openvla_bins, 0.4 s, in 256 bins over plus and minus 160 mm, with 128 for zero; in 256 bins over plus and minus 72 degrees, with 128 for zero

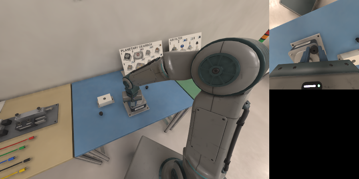R -14 98 660, 0 64 77, -99 11 -9, 26. Base. Head 26 50. Camera 690, 0 -64 -77

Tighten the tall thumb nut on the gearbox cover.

128 128 128 128 186 198 0 128 128 128 128 128
